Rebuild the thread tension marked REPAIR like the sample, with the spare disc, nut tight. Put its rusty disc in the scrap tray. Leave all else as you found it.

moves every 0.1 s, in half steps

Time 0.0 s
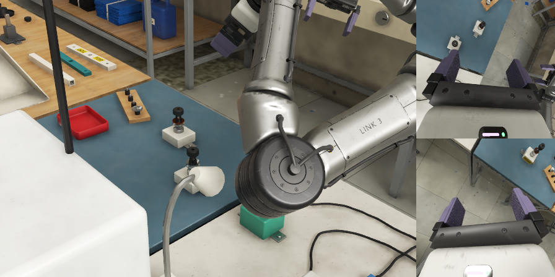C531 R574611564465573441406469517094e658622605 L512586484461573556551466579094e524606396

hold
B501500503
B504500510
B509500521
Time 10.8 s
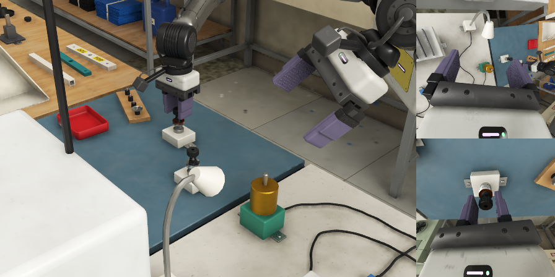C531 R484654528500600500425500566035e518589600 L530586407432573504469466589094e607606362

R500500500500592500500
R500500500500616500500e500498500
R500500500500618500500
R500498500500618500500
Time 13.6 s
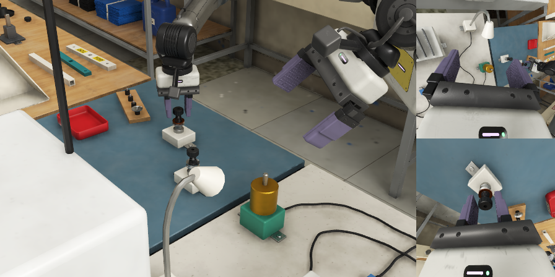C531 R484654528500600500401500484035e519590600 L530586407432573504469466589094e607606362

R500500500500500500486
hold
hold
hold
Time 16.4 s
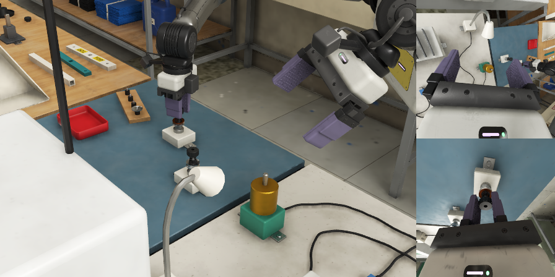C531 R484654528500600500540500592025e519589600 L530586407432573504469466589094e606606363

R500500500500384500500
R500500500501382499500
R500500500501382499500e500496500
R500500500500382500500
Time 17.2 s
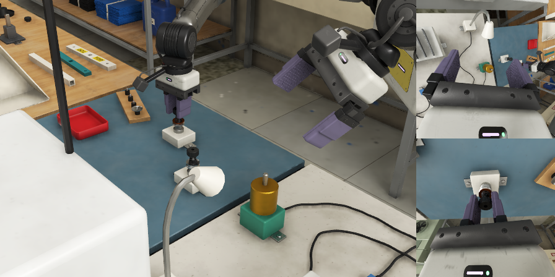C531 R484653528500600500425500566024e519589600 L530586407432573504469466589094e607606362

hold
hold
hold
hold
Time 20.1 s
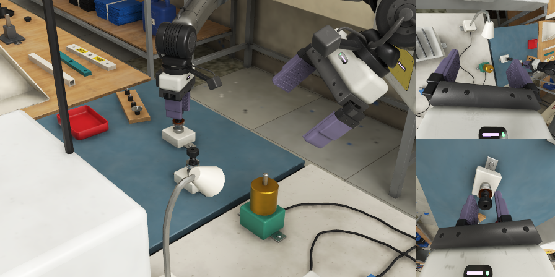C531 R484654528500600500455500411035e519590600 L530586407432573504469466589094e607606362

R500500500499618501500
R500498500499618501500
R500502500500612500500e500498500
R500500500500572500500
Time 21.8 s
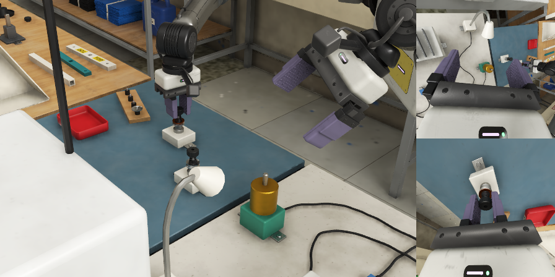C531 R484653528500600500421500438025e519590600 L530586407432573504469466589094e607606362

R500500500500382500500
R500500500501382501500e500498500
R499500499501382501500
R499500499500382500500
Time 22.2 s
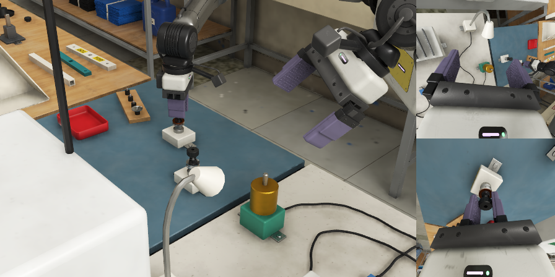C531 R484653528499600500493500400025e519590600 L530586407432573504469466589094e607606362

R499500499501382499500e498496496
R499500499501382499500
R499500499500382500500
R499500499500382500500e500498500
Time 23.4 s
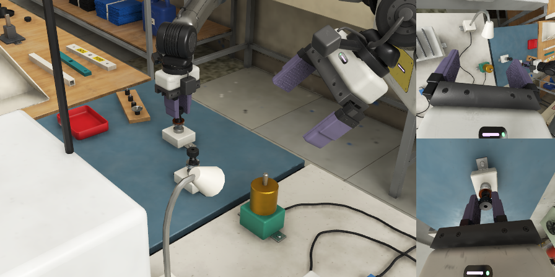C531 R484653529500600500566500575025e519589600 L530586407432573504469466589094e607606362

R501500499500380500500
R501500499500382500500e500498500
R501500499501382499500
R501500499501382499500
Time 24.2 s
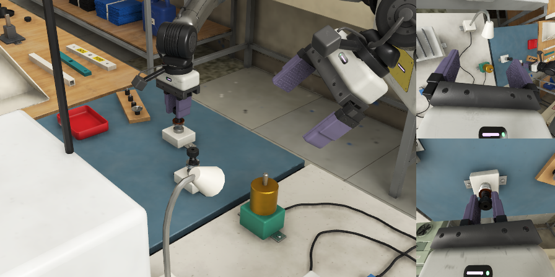C531 R484653528499600500429499570025e519589600 L530586407432573504469466589094e607606362

hold
R500500500500500500500
hold
hold
R500500500500546500500
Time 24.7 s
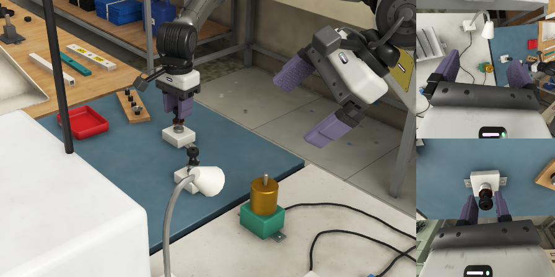C531 R484653528500600500425500566035e519589600 L530586407432573504469466589094e607606362

R500500500500592500500e500496500
R500500500500616500500
R500500500500618500500
R500500500500620500500e500500500
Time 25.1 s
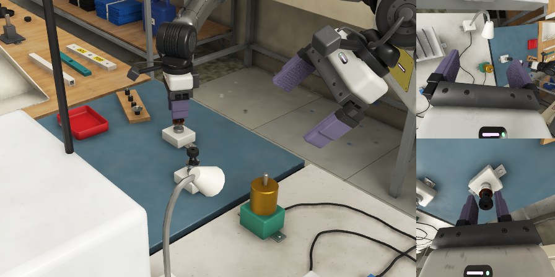C531 R484653528500600500487500599035e518589600 L530586407432573504469466589094e607606362

R500500500499620501500
R499498499499618501500
R500502500500618500500e500500500
R500500500500618500500
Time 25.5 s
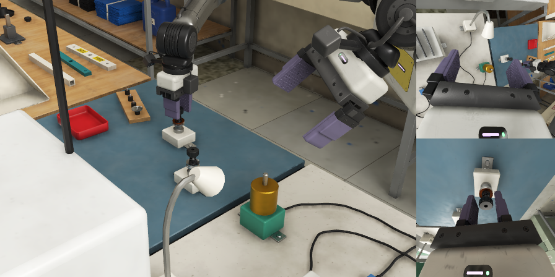C531 R484653528500600500565500576035e519589600 L530586407432573504469466589094e607606362

R500500500500618500500
R500500500500618500500e500498500
R500500500500618500500
R500498500500618500500
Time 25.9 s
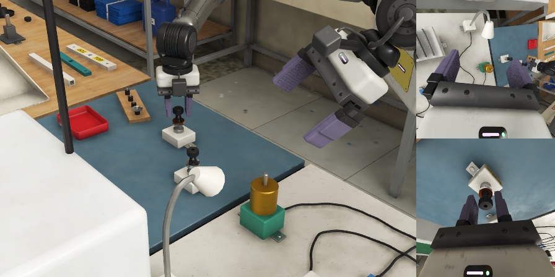C531 R484653528500600500600500504035e518589600 L530586407432573504469466589094e607606362

R500502500500618500500e500498500
R500500500499618501500
R500498500499618501500
R501500501500618500500
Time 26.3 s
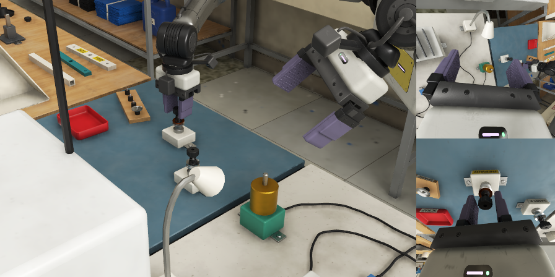C531 R484653528499600500570501428035e519589600 L530586407432573504469466589094e607606362

R500502500500616500500e500498500
R499500499500618500500
R499498499500618500500
R500500500500618500500e500504500
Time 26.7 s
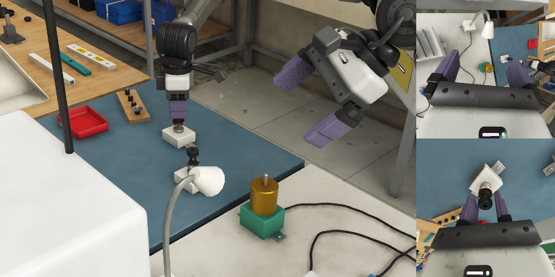C531 R484653528500600501495501400035e518590600 L530586407432573504469466589094e607606362

R501500501499618501500
R500500500499618501500e502498504
R500500500500618500500
R500500500500618500500e500498500
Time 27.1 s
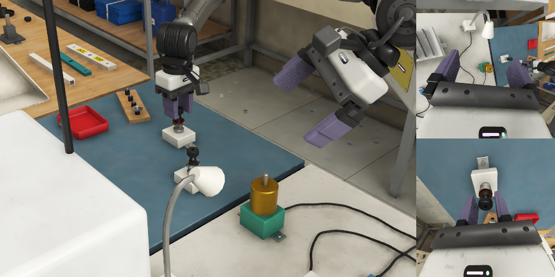C531 R484653528500600500423500436035e519590600 L530586407432573504469466589094e607606362

R500500500500612500500
R500500500499572501500
R500500500500530500500
hold
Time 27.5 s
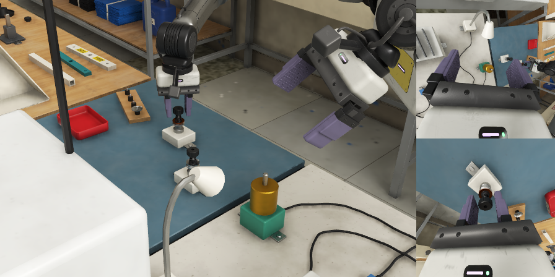C531 R484653528500600500401500484035e519590600 L530586407432573504469466589094e607606362

R500500500500500500486
hold
hold
hold
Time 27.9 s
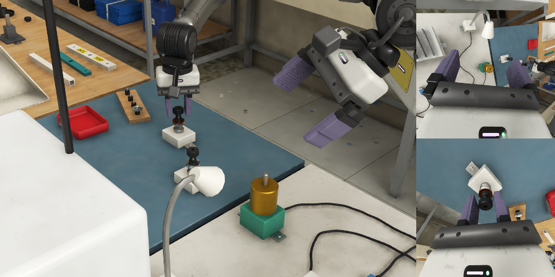C531 R484653528500600500401500484028e519590600 L530586407432573504469466589094e607606362

hold
hold
R500500500500492500500
R500500500500454500500
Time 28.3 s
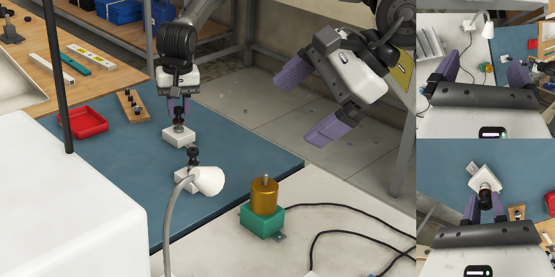C531 R484653528500600500402500480025e519590600 L530586407432573504469466589094e607606362

R500500500500412500500e500496500
R500500500500388500500
R500500500500382500500
R500500500500382500500e500496500
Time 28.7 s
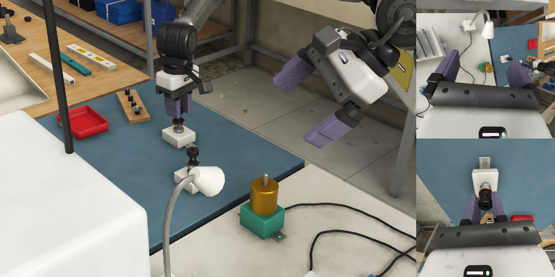C531 R484653528500600500436500423025e519590600 L530586407432573504469466589094e606606362

R500500500501382499500
R500500500501382499500
R500500500500382500500e500498500
R499500499500380500500
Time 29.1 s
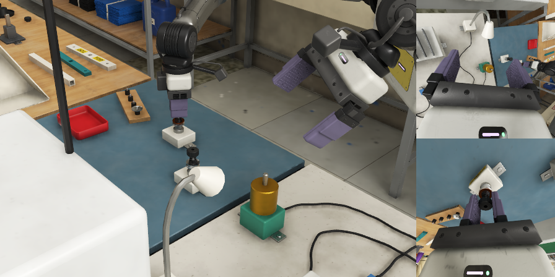C531 R484653528500600500524500403025e519590600 L530586407432573504469466589094e606606363

R499500499500382500500
R499500499500382500500e500500500
R499500499501382501500
R499500499501382501500e500496500
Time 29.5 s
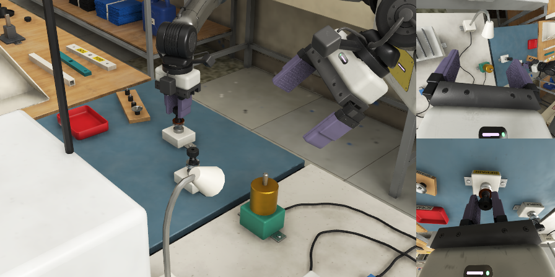C531 R484653529500600500588500452025e519589600 L530587407432573504469466589094e606606362

R499500499500382500500
R499500499500382500500e500494500
R499500499500382500500
R499500499500382500500
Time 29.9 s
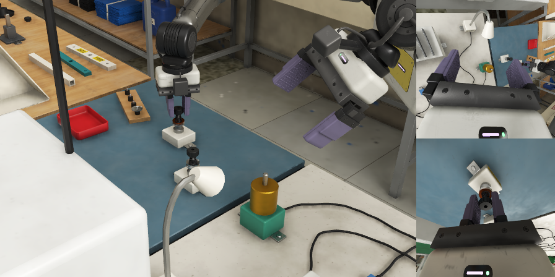C531 R484653529500600500595500532025e519589600 L530586407432573504469466589094e607606362

R501500499500382500500e500498500
R501500499500382500500
R501500499500380500500
R501500499500382500500e500500500
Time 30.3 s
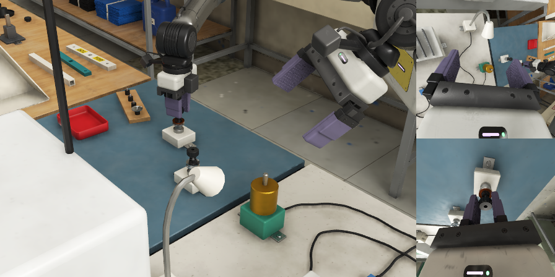C531 R484653528500600500540500592025e519589600 L530586407432573504469466589094e606606362

R500500500500382500500
R500500500500382500500
R500500500500382500500e500496500
R500500500500382500500
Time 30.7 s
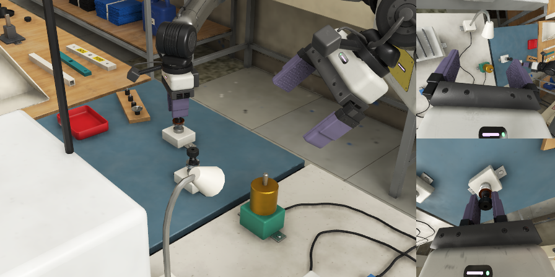C531 R484653528500600500459500591025e519589600 L530586407432573504469466589094e607606362

R500500500500388500510
R500500500500428500500
R500500500500470500500
hold
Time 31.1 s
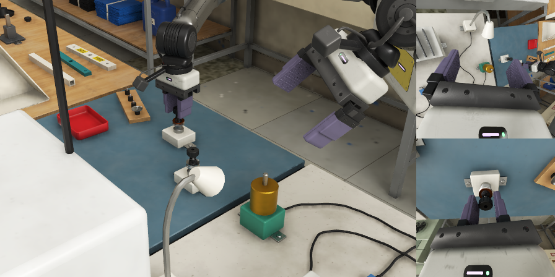C531 R484653528500600500425500566035e519589600 L530586407432573504469466589094e606606362

hold
hold
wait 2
R500500500500546500500e499492499
R500500500500592500500
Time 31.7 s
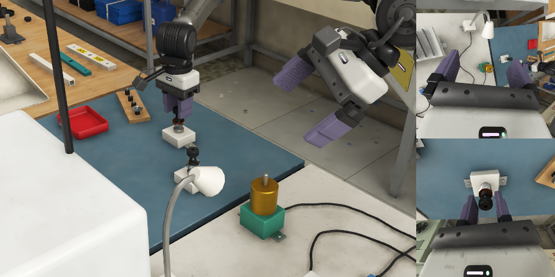C531 R484653528500600500432500573035e519589600 L530586407432573504469466589094e607606362

R500500500500616500500
R501498499500618500500
R500500500500618500500e498498496
R500500500500618500500
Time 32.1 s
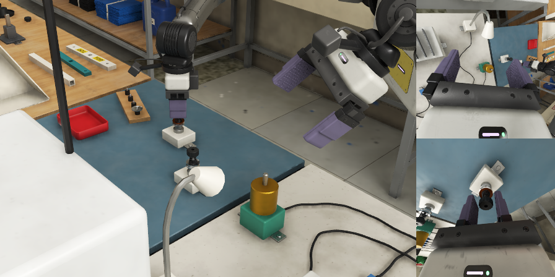C531 R484653528500600500508500600035e519589600 L530586407432573504469466589094e607606362

R500500500500618500500
R501502501500618500500e500502500
R500500500500618500500
R500500500500618500500
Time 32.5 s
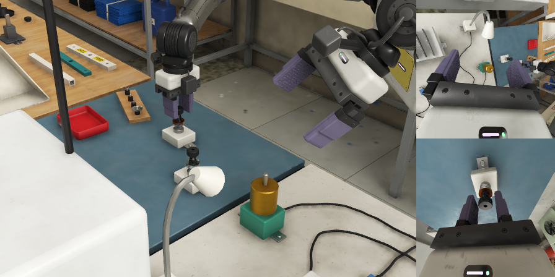C531 R484653528500600500579500561035e519589600 L530586407432573504469466589094e606606363

R500502500500618500500e500500500
R500500500500618500500
R500498500500618500500
R500500500500618500500e500498500
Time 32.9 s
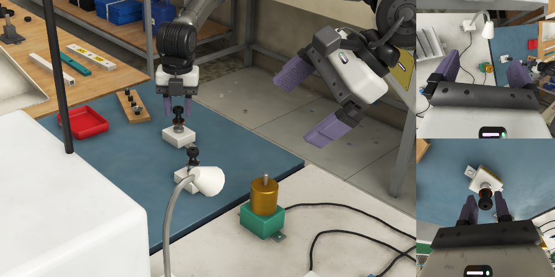C531 R484653528500600500599500483035e519589600 L530586407432573504469466589094e606606363

R500500500500618500500
R499500499500618500500
R500500500500618500500e499498499
R500500500500618500500
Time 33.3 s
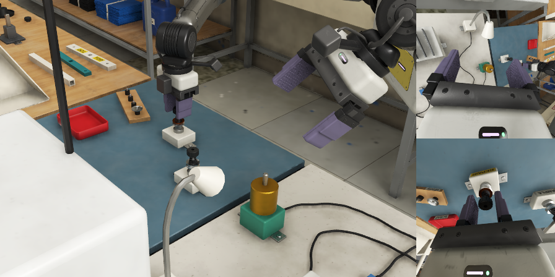C531 R484653528500600500554500416035e519589600 L530586407432573504469466589094e606606362

R500498500500618500500
R500498500500618500500
R500502500500618500500e500502500
R500502500500618500500
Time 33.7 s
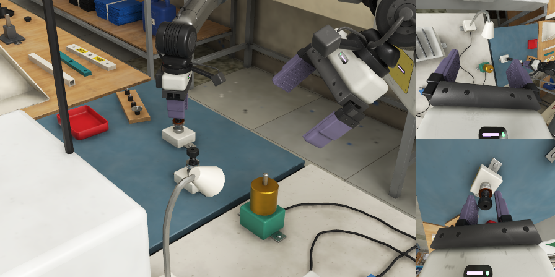C531 R484653528500600500475500403035e519590600 L530586407432573504469466589094e607606362

R500500500499618501500
R500500500499618501500e500500500
R500500500500620500500
R500500500500612500500
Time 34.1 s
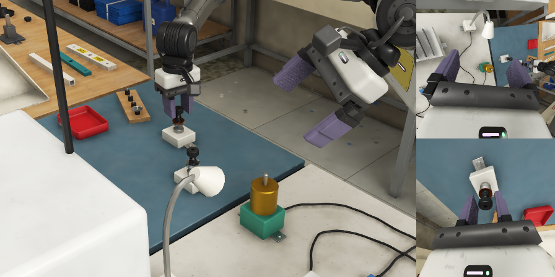C531 R484653528500600500411500454035e519589600 L530586407432573504469466589094e606606363

R500502500500572500500
R501500501500528500500
hold
R500500500500500500486
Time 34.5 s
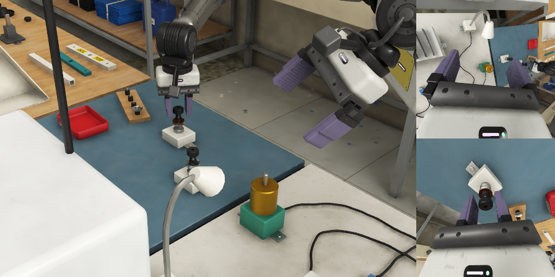C531 R484653528500600500401500484035e519590600 L530586407432573504469466589094e606606363

hold
hold
hold
hold
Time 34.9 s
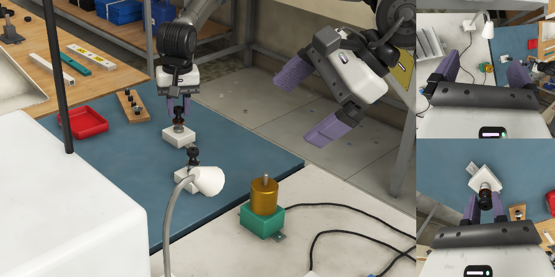C531 R484653528500600500401500484025e519590600 L530586407432573504469466589094e606606363

hold
R500500500500492500500e499490499
R500500500500454500500
R500500500500412500500
